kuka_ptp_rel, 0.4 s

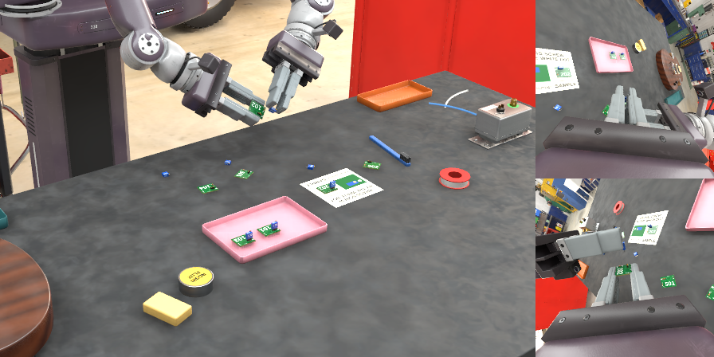R joints -4 18 71 60 103 44 78, 542 -7 974, 46 70 -54, 44 -71 -55, 24. L joints -2 24 66 48 88 46 95, 590 9 1003, 43 -73 -53, -46 -68 57, 9. Torso joints 765. Camera 1608 -882 1585, -67 57 -48, 64 77 2

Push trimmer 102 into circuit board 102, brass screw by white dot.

R: PTP_REL {A1 -0.91, A2 1.86, A3 -1.00, A4 -1.58, A5 0.27, A6 -0.33, A7 0.68}
R: GRIP(0.1)
L: PTP_REL {A1 0.12, A2 0.11, A3 0.27, A4 -0.22, A5 0.65, A6 0.50, A7 -0.55}
L: GRIP(0.0)
